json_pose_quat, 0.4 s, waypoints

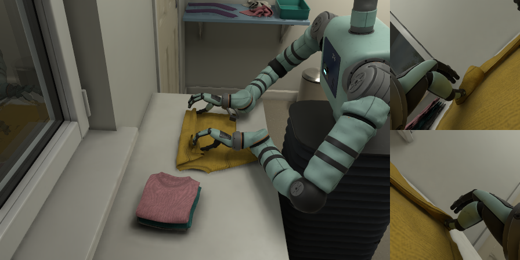R 546 -135 838, 77 0 -64, 64 0 77, 26, tips 13 20 104, 18 58 105, 3 58 106. L 505 99 839, 76 1 -65, -65 0 -76, 26, tips 13 -20 104, 18 -58 105, 3 -59 105. Base. Camera 450 1002 1542, 6 -81 -58, -100 -8 1
{"right": {"position": [0.546, -0.135, 0.838], "rotation": [0.300, 0.638, 0.642, 0.301], "gripper": 0.026, "thumb": [0.013, 0.020, 0.104], "index": [0.018, 0.058, 0.105], "middle": [0.003, 0.058, 0.106]}, "left": {"position": [0.505, 0.099, 0.839], "rotation": [0.300, -0.642, 0.640, -0.296], "gripper": 0.026, "thumb": [0.013, -0.020, 0.104], "index": [0.018, -0.058, 0.105], "middle": [0.003, -0.059, 0.105]}, "base": [0.000, 0.000, 0.000]}

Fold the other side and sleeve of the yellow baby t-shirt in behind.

{"right": {"position": [0.465, -0.136, 0.860], "rotation": [0.162, 0.689, 0.688, 0.162], "index": [0.018, 0.059, 0.106]}, "left": {"position": [0.409, 0.100, 0.863], "rotation": [0.161, -0.689, 0.689, -0.158], "gripper": 0.025, "thumb": [0.012, -0.020, 0.104]}}
